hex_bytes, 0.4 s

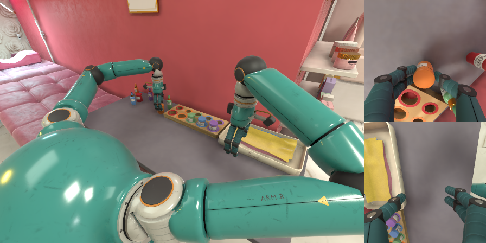R 174 360 417, 6 100 7, -61 9 -78, 79, tips 0 -49 146, 12 47 146, -12 47 147. L -135 460 859, 0 100 0, 14 0 99, 32, tips 0 24 146, 12 -25 147, -12 -25 147. Base. Camera 503, -1 55 83, 100 2 0

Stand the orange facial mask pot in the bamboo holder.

8008008008008008006018008008008008008008008008007FC7F9792800800800DD58007F17F180080D7F3800800800800800800
